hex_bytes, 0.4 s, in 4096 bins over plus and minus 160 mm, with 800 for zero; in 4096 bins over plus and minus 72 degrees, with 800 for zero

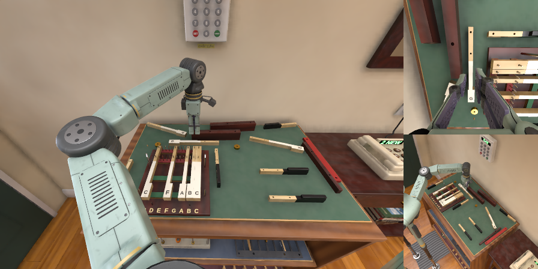R -31 412 539, 0 100 0, -2 0 -100, 19. Base. Camera 519, 0 64 77, 100 0 0

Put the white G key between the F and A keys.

8017FF8D6800800800D79800800800
